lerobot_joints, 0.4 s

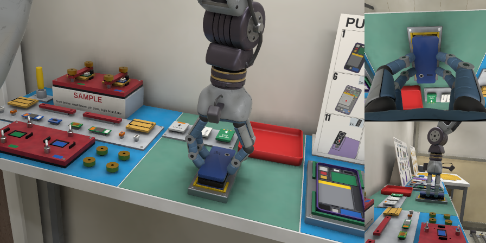R joints 22 27 117 0 36 -112, 753 -181 41, 0 0 -100, 0 100 0, 40, tips 18 -27 146, 18 30 146, -18 29 146, -18 -27 146. Torso joints 336. Camera 141 -288 391, 87 26 -41, 31 -95 6
{"j1.pos": 22.0, "j2.pos": 27.3, "j3.pos": 117.0, "j4.pos": 0.0, "j5.pos": 35.7, "j6.pos": -112.1, "grip.pos": 32, "thumb_x.pos": 18.5, "thumb_y.pos": -27.0, "thumb_z.pos": 145.8, "index_x.pos": 18.4, "index_y.pos": 29.5, "index_z.pos": 146.0, "middle_x.pos": -18.4, "middle_y.pos": 29.3, "middle_z.pos": 146.0, "ring_x.pos": -18.4, "ring_y.pos": -27.3, "ring_z.pos": 145.9, "t1.pos": 335.8}

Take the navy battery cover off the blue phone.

{"j1.pos": 22.1, "j2.pos": 26.5, "j3.pos": 116.7, "j4.pos": 0.0, "j5.pos": 36.8, "j6.pos": -112.0, "grip.pos": 20, "thumb_x.pos": 18.4, "thumb_y.pos": 13.5, "thumb_z.pos": 123.7, "index_x.pos": 18.4, "index_y.pos": -26.0, "index_z.pos": 110.6, "middle_x.pos": -18.4, "middle_y.pos": -26.1, "middle_z.pos": 110.6, "ring_x.pos": -18.4, "ring_y.pos": 26.7, "ring_z.pos": 110.9, "t1.pos": 335.8}
